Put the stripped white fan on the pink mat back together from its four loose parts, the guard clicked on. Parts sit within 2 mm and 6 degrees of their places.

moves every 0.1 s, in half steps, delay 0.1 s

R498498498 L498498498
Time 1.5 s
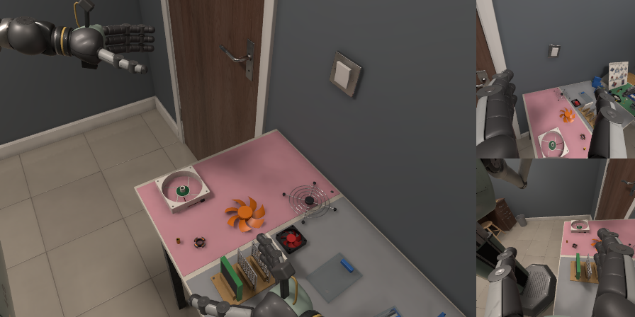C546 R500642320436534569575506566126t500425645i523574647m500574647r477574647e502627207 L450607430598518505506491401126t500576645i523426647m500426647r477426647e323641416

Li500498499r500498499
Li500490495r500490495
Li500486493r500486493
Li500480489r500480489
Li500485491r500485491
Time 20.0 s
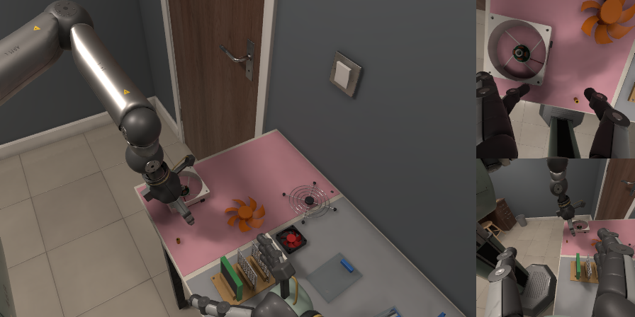C546 R500642320436534569575506566126t500425645i523574647m500574647r477574647e501628207 L463694390518597518563503423088t500557645i523401633m500451646r477398629e412592432

L497512425512488485500t500492499m500512500e605476414
L497522451507492489500t500491500m500512500e573502433
L496530476t500491500m500512500
L497532492500498498500t500491500m500512500
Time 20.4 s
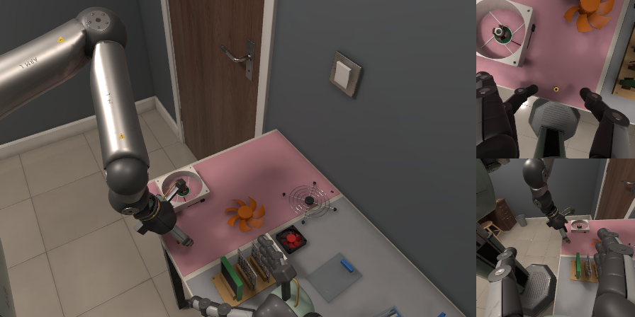C546 R500642319436534569575506566126t500425645i523574647m500574647r477574647e501628207 L463697376526593528569502427066t500549645i523401633m500465646r477398629e434588416

L498526500t500491500m500512500
L498516500t500491500m500511500
Lt500490500m500505500
L498502500t500489500m500504500
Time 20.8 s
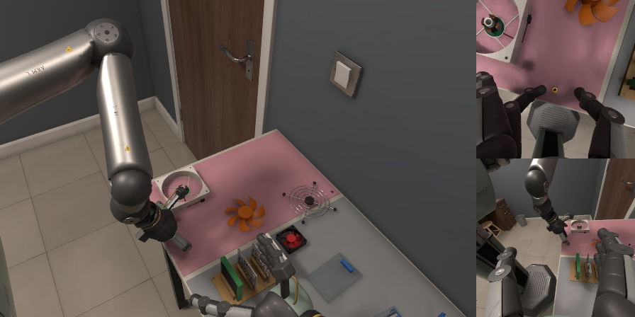C546 R500642320436534569575506566126t500425645i523574647m500574647r477574647e501628207 L463702375526593528569502428043t500539645i523401633m500478647r477398629e436592413

Lt500488500
Lt500488500
Lt500497500m500502500
Lt500489497i500498498m500518494r500501501
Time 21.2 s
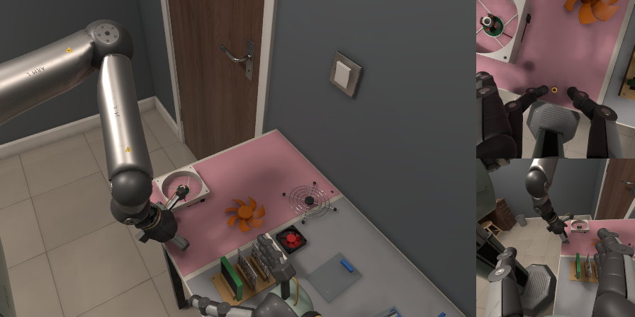C546 R500642320436534569575506566126t500425645i523574647m500574647r477574647e501628207 L464703375526593528569502428028t500527645i523401633m500481647r477398629e436593414

Lt500498500i500496496m500500501r500500499
Lt500495500i500496496m500497501
Li500497498
Lr500496496
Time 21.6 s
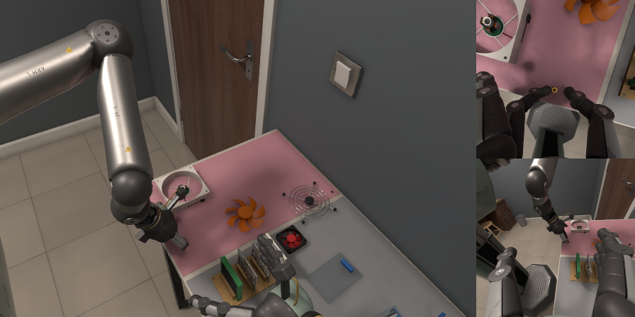C546 R500642320436534569575506566126t500425645i523574647m500574647r477574647e501628207 L464703375526593528569502428021t500522645i523402633m500484646r477400632e436593414

Li500496496r500496496
L496502502r500496496
L494508501r500496496
L492512501r500496496
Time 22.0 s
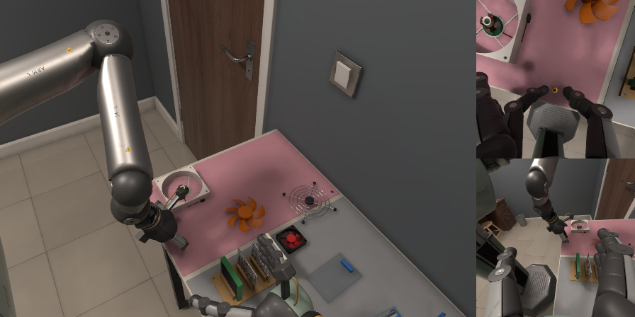C546 R500642320436534569575506566126t500425645i523574647m500574647r477574647e501628207 L463703376526593528569502428022t500521645i523399630m500481647r477401632e436593414

L494514501r500496496
L496516502
L498514500
L498508500
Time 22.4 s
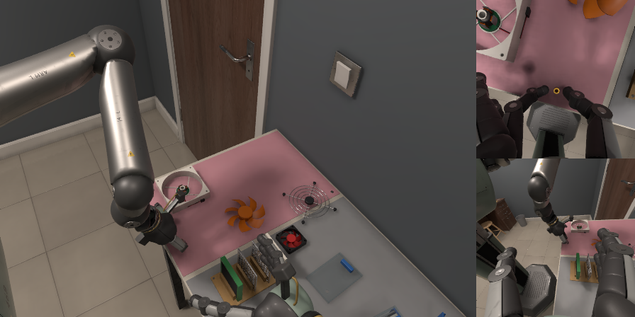C546 R500642320436534569575506566126t500425645i523574647m500574647r477574647e501628207 L463707376526593528569502428021t500521645i523398629m500481647r477401633e437596414

L498502500r500496496
hold
hold
Lr500496496
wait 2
Lt500497500m500504500
Lt500495500m500505500
Lm500505500
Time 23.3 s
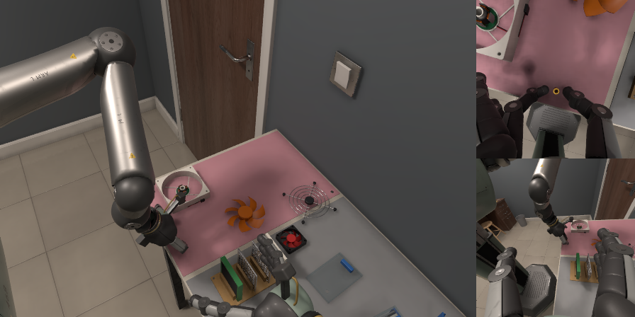C546 R500642320436534569575506566126t500425645i523574647m500574647r477574647e501628207 L463707376526593528569502428021t500520645i523398629m500482647r477402633e437597414

Lt500495500m500506500
Lt500495500m500506500
Lm500506500
Lt500495500m500506499
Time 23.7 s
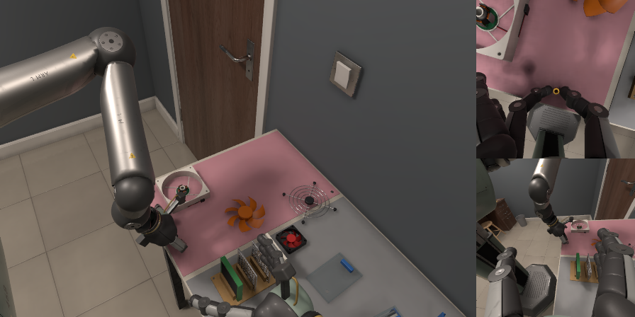C546 R500642320436534569575506566126t500425645i523574647m500574647r477574647e501628207 L463707376526593528569502428009t500515645i523398629m500488647r477402633e437597414

Lt500498499m500504498r500496496
Lt500496498i500503503m500509496r500498498
Lt500493496i500505505m500513493r500501501
L498492500i500506505r500504503
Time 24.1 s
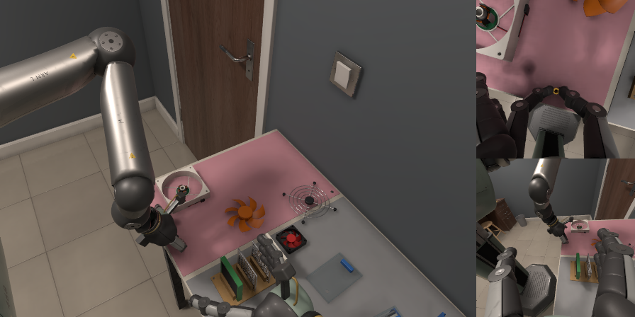C546 R500642320436534569575506566126t500425645i523574647m500574647r477574647e501628207 L463707376526593528569502428006t500514645i523398629m500490647r477402633e437597414

L496480500t500492497i500506505m500513494r500505504
L496462502i500506505m500512495r500506504
L495446506i500507505r500506504
L497446526500502504500
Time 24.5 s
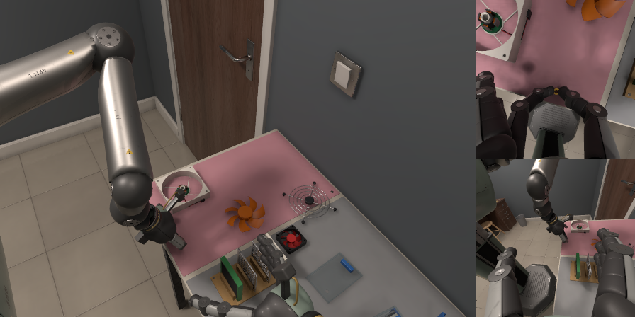C546 R500642320436534569575506566126t500425645i523574647m500574647r477574647e501628207 L463703376526593528569502428004t500513644i523404635m500491646r477407637e436593414

L498462558495504510500i500505504r500505503
L499480588490506515500i500506504r500505503e402476577
L499492606488508517500
L499496614488508519500i500503501r500503502
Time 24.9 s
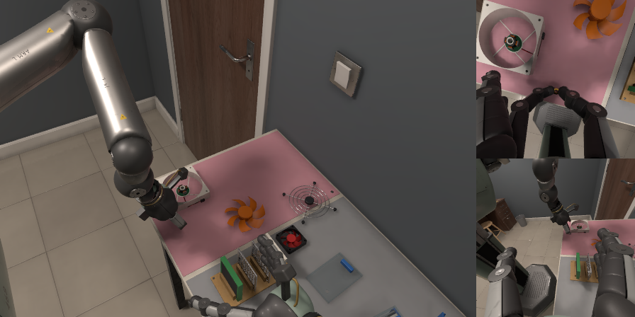C546 R500642319436534569575506566126t500425645i523574647m500574647r477574647e501628207 L463695386521595524567504426004t500513644i523411640m500491646r477413641e422586425

L499498612488508519500
L500500600488508517500i500501500
L500504582491508513500i500504502e462514518
L498512558495506510500i500506503r500499499e481526512
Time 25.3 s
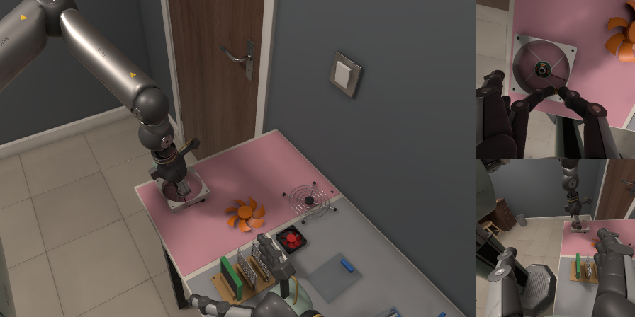C546 R500642320437534569575506566126t500425645i523574647m500574647r477574647e501628207 L462695410509599513562505422004t500513644i523415642m500491646r477416643e404586435

L497524534
L499524514
L500514502i500503501r500502501
L498506498
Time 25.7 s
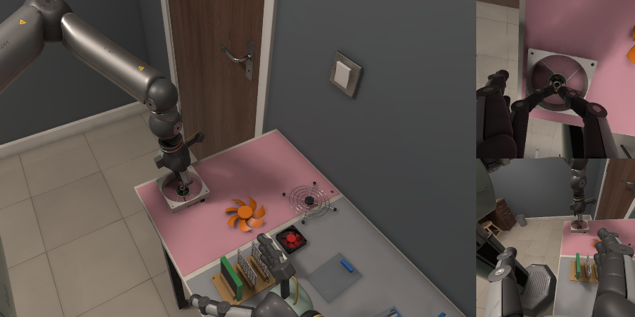C546 R500642320436534569575506566126t500425645i523574647m500574647r477574647e501628207 L462699419504599510560506420004t500513644i523420644m500491646r477416642e401591437

hold
hold
hold
hold
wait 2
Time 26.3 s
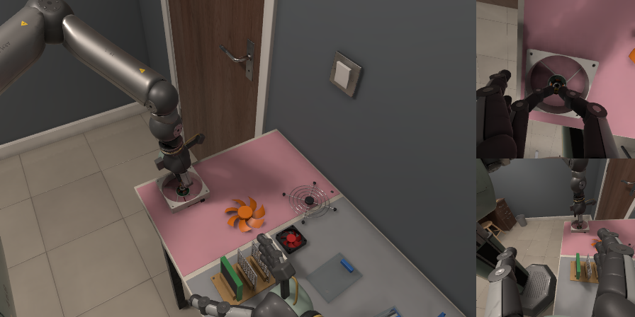C546 R500642320436534569575506566126t500425645i523574647m500574647r477574647e501628207 L462700419505599511560506420004t500513644i523423645m500491646r477418644e401591437

hold
L498504500
L498508500
L498510500
L498508500
L500506500
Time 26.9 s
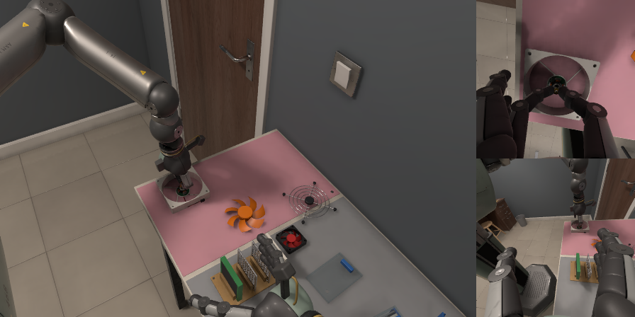C546 R500642320436534569575506566126t500425645i523574647m500574647r477574647e501628207 L462702419505599511560506420004t500513644i523423645m500491646r477418644e401592437

L500504502
L498502500505500492500
L494502497512500485500
L490504495516500478500
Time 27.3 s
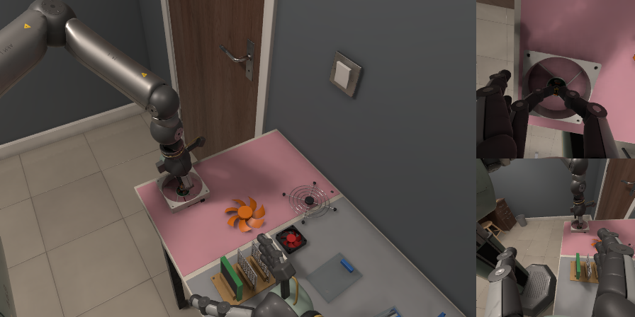C546 R500642320436534569575506566126t500425645i523574647m500574647r477574647e501628207 L463703419507599512560506420004t500513644i523423645m500491646r477418644e401593437

L490504495519500474500
L492500495512500483500
L496498498505500492500
hold
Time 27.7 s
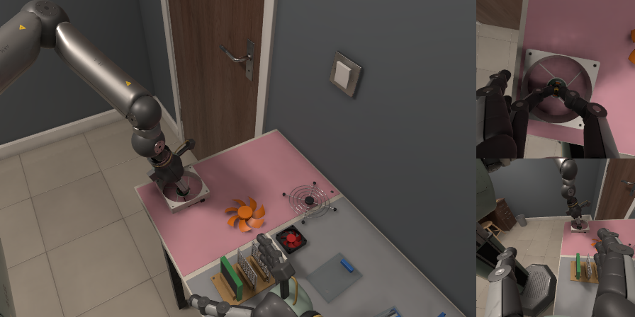C546 R500642320436534569575506566126t500425645i523574647m500574647r477574647e501628207 L462704418521595523560506421004t500513644i523423645m500491646r477418644e397595439

hold
hold
hold
Lt500496499m500506498
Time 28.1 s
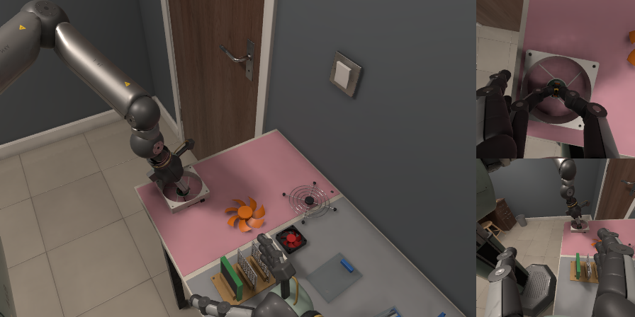C546 R500642320436534569575506566126t500425645i523574647m500574647r477574647e501628207 L462704418522595524561506421004t500513644i523423645m500491646r477418644e396595439

Lt500499500m500501500
Lt500501500m500499500
hold
Lt500501499m500500499
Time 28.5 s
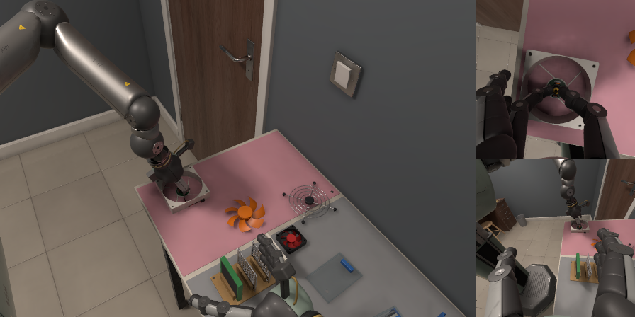C546 R500642320436534569575506566126t500425645i523574647m500574647r477574647e501628207 L462704418522595524561506421007t500514645i523423645m500489647r477418644e396595439

Lt500502499m500499499
Lt500506500i500498499m500495500r500499499
Lt500507500i500488494m500492500r500490494
Lt500505501i500483491m500494500r500487492
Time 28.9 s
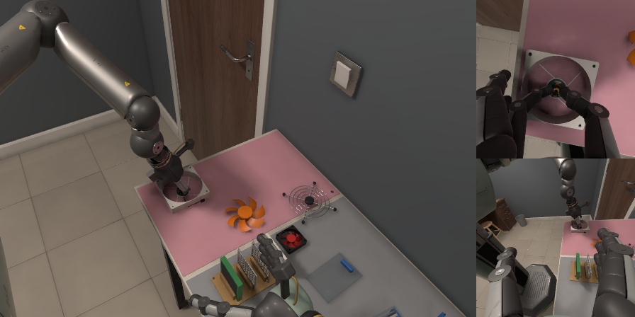C546 R500642320436534569575506566126t500425645i523574647m500574647r477574647e501628207 L462704418522595524561506421010t500516644i523423645m500488646r477418644e396595439

Lt500501500i500484490r500487491
Li500487491r500490492
Lt500499500i500490492r500492493
Lr500494495
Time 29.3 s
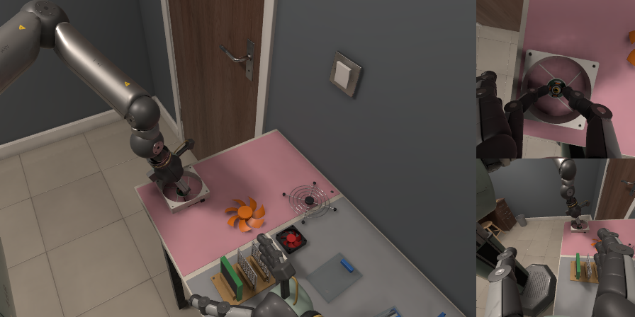C546 R500642320436534569575506566126t500425645i523574647m500574647r477574647e501628207 L462704418522595524561506421020t500520645i523405635m500482646r477404635e396595439

Lr500496497
Li500498498
L498490500t500504500m500496500r500499499
L498476500t500508500m500492500
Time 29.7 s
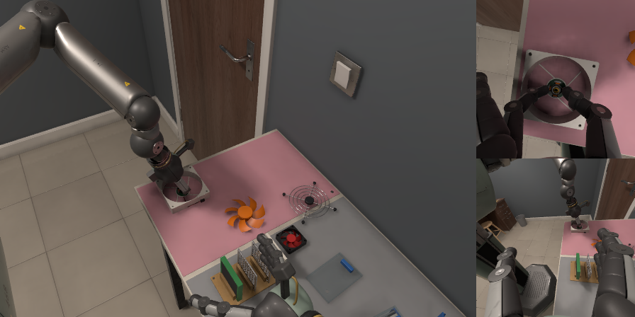C546 R500642320436534569575506566126t500425645i523574647m500574647r477574647e501628207 L462704418522595524561506421020t500520645i523398630m500482646r477397629e396595439

L504462496500502500500t500511500m500489500
L517454492500504500500t500512500m500488500
L538462482500510498500t500509500
L561480472500518496500t500506500
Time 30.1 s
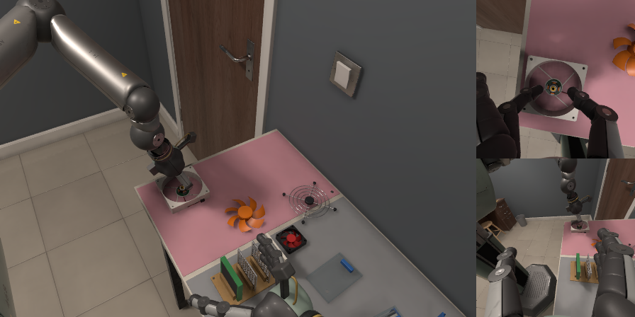C546 R500642320436534569575506566126t500425645i523574647m500574647r477574647e501628207 L465696417523595523559505419042t500530645i523398629m500470647r477398629e396591438

L578494464501524494500e552496481
L586498460499526492500e557500477
L589498459499526492500e557506475
L587498458499524492500e553508475
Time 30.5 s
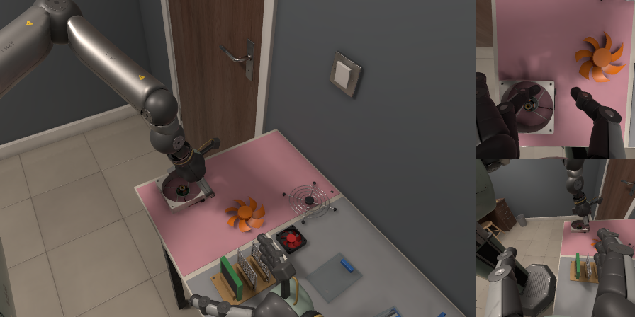C546 R500642320436534569575506566126t500425645i523574647m500574647r477574647e501627207 L482695409531593518544503410049t500534645i523398629m500467646r477397629e406590435

L584498460501524492500
L582498462501524492500
L570504467499522492500
L555512475499518494500
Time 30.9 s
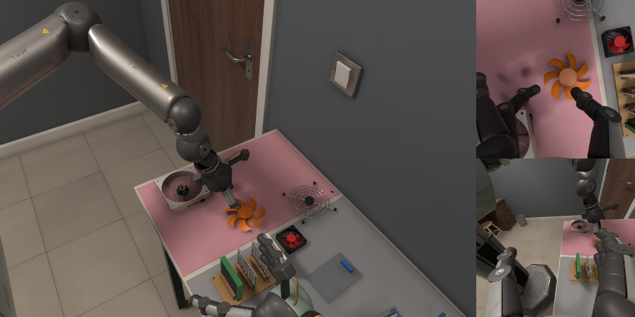C546 R500642320436534569575506566126t500425645i523574647m500574647r477574647e501627207 L501695401538592512527501404049t500534645i523398629m500467646r477397629e418591429

L531522487500510496500
L513528493
L504524498
L498514500
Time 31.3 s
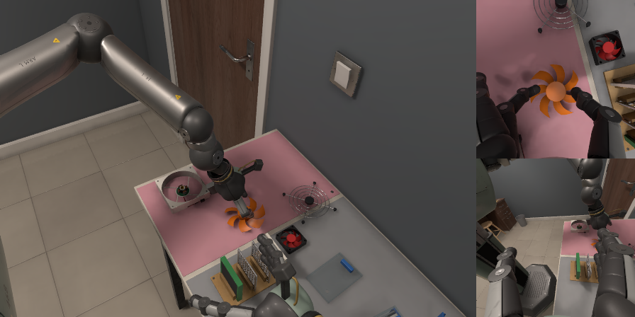C546 R500642320436534569575506566126t500425645i523574647m500574647r477574647e501627207 L508700398541591509521501402049t500534645i523398629m500467646r477397629e423595426

L498504502
L498502502
hold
hold
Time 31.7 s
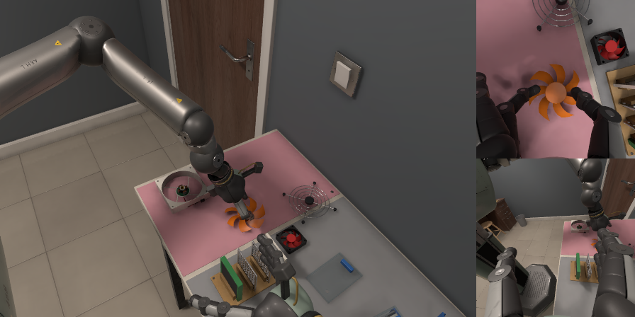C546 R500642320436534569575506566126t500425645i523574647m500574647r477574647e501627207 L508702398541591509521500402049t500534645i523398629m500467646r477397629e424597425

L496498500
hold
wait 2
L496504498498502500500
L494510497
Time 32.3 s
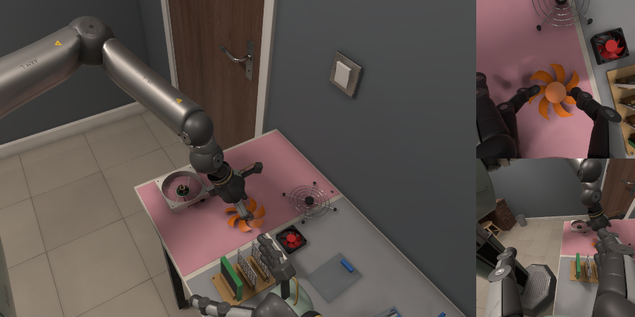C546 R500642320436534569575506566126t500425645i523574647m500574647r477574647e501627207 L508702398541591509521500402049t500534645i523398629m500467646r477397629e424597425

L494516497500502500500
L496516498
L498514500
L498510502
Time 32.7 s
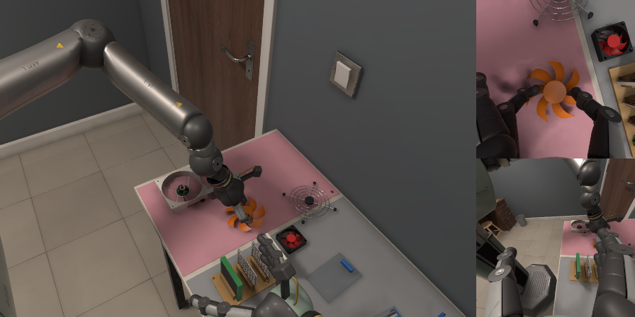C546 R500642320436534569575506566126t500425645i523574647m500574647r477574647e501627207 L508705397541591508520500402049t500534645i523398629m500467646r477397629e424599425

L496506500
hold
hold
L498498502
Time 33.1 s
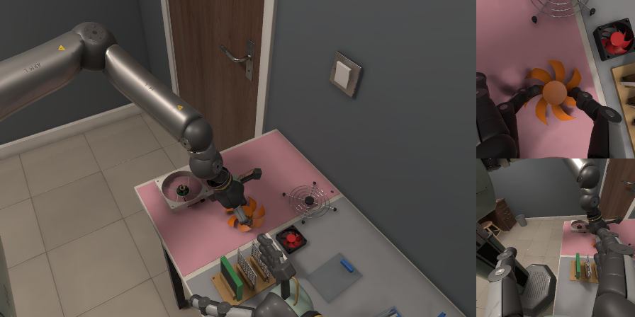C546 R500642320436534569575506566126t500425645i523574647m500574647r477574647e501627207 L508706397541591508520500402049t500534645i523398629m500467646r477397629e424600425

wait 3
Lt500497500m500503500
Lt500495500m500505500
hold
Lt500495500m500505500
Lt500495500m500505500
Lt500495500m500505500
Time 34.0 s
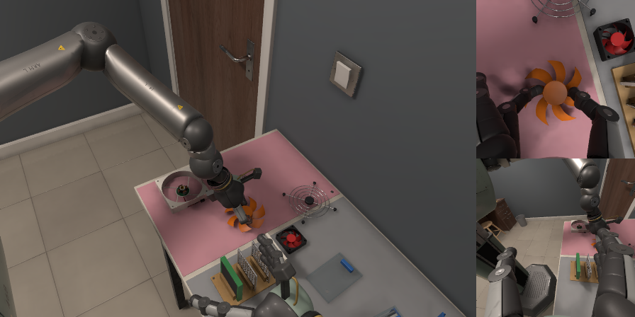C546 R500642320436534569575506566126t500425645i523574647m500574647r477574647e501627207 L508706397541591508520500402040t500530645i523398629m500472647r477397629e424600425

Lt500499500m500502500
Lt500497499i500504503m500506498r500504504
L498494500i500505504r500506505
L498482500t500495499i500506505m500507498r500506505
L496466502i500505504r500506505
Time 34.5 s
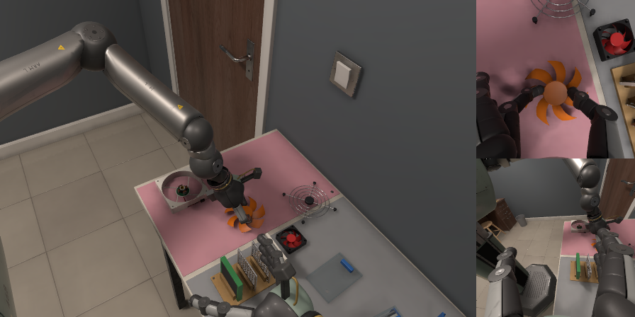C546 R500642320436534569575506566126t500425645i523574647m500574647r477574647e501627207 L508706397541591508520500402037t500529645i523401632m500474646r477401633e424600425

L492450501i500505504r500506505
L477448508500496500500i500506504r500506504
L454464520500490500500i500506504m500507499r500502501
L430480533498486502500i500506504e451482529
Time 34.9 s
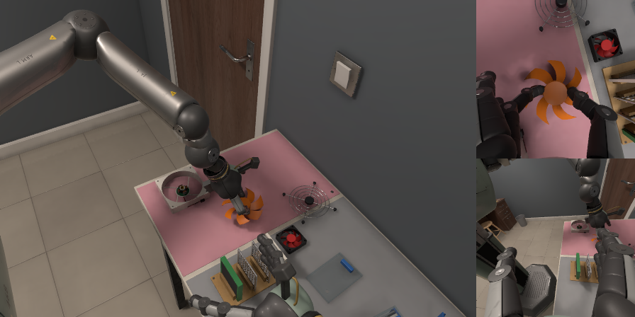C546 R500642320436534569575506566126t500425645i523574647m500574647r477574647e501627207 L504696398541591509522500402036t500528645i523407637m500474646r477408638e421594427

L416492540498482502500r500503501e445486531
L409498543498480502500i500503502r500505503
L407500543500480504500
L411498541500482504500
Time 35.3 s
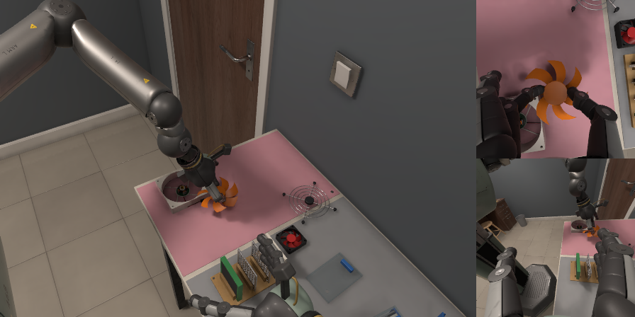C546 R500642320436534569575506566126t500425645i523574647m500574647r477574647e501628207 L486695407538592513535499406036t500528645i523412640m500474647r477411639e408591434

L409498541498482504500
L418502538498482502500
L428504533500484502500
L447508523500488502500
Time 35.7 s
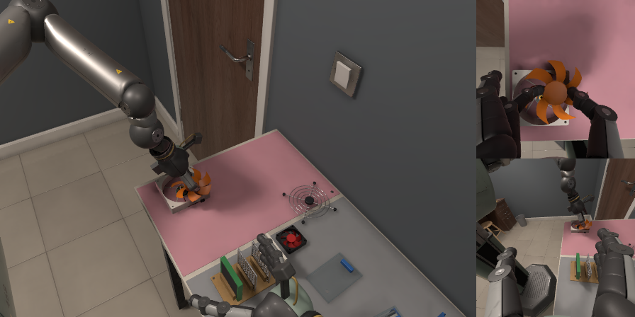C546 R500642320436534569575506566126t500425645i523574647m500574647r477574647e501628207 L468695415534592517547499412036t500528645i523412640m500474647r477413640e391592440

L471518513500494502500
L485520507
L494514501e498518502
L498506500e500518502
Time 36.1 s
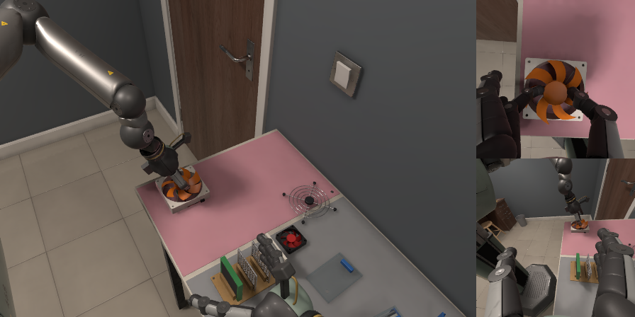C546 R500642320436534569575506566126t500425645i523574647m500574647r477574647e501628207 L462699418532593518551499414036t500528645i523412640m500474647r477413640e385594441

Le500514502
hold
hold
hold
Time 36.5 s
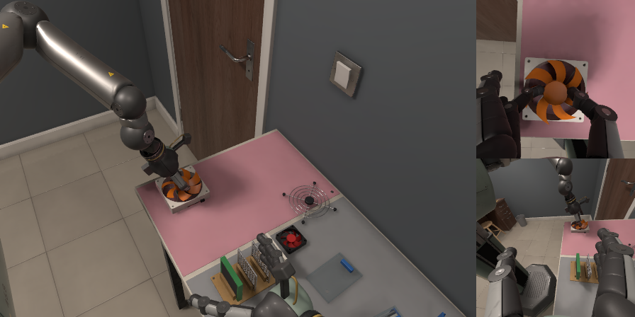C546 R500642320436534569575506566126t500425645i523574647m500574647r477574647e501627207 L462699418532593519551500414036t500528645i523412640m500474647r477413640e384597442

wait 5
L498498498
hold
hold
hold
L498504500498500500500
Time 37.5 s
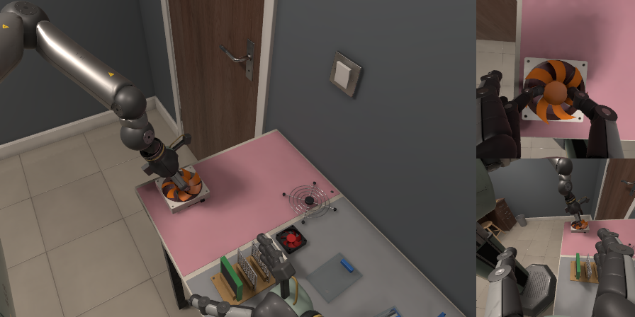C546 R500642320436534569575506566126t500425645i523574647m500574647r477574647e501627207 L462699418532593518551500414036t500528645i523412640m500474647r477413640e384597442

L498508500
L498510500498500498500
L498510500
L498512500
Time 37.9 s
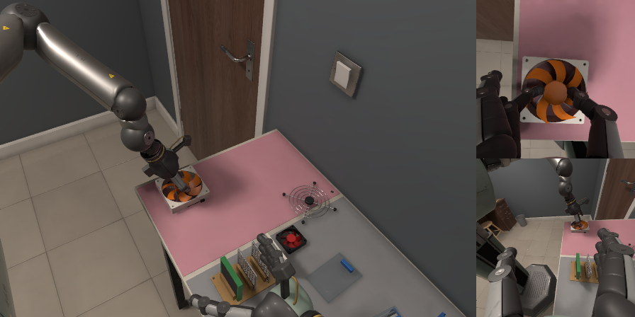C546 R500642320436534569575506566126t500425645i523574647m500574647r477574647e501627207 L463701418533593517550498414036t500528645i523412640m500474647r477413640e384598442

L498512500
L498510500
L498508500
hold
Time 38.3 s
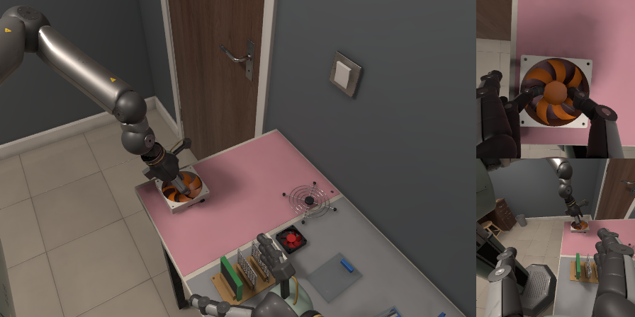C546 R500642320436534569575506566126t500425645i523574647m500574647r477574647e501627207 L462704418533593517550498414036t500528645i523412640m500474647r477413640e384599442

hold
hold
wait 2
Lt500498499m500503499
Lt500499500m500501500
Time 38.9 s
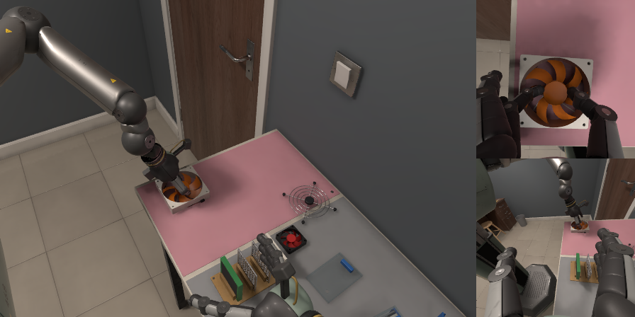C546 R500642320436534569575506566126t500425645i523574647m500574647r477574647e501627207 L462704418533593517550498414036t500528645i523412640m500474647r477413640e384600442

Lt500501500m500499500
Lt500501500
Lt500501500m500499500
Lt500502500m500499500
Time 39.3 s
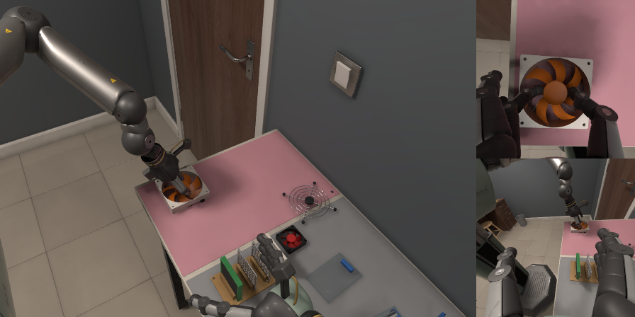C546 R500642320436534569575506566126t500425645i523574647m500574647r477574647e501627207 L462704418533593517550498414039t500529645i523412640m500472647r477413640e384600442

Lt500504500m500497500
Lt500503500
Li500493495r500493495
Li500489493r500489493
Li500489492r500489492
Li500491493r500491493
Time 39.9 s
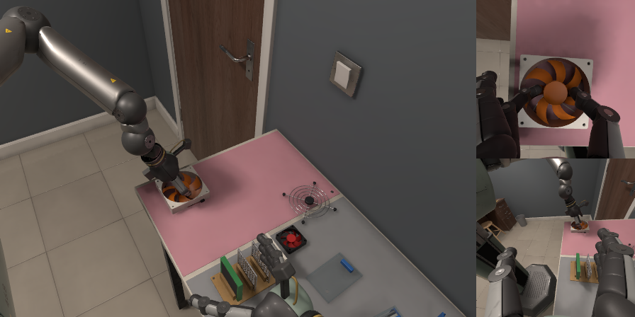C546 R500642320436534569575506566126t500425645i523574647m500574647r477574647e501627207 L462704418533593517550498414045t500532645i523404635m500469647r477405635e384600442

hold
Li500497498r500497498
hold
L498490500t500496500i500496496m500504500r500496496
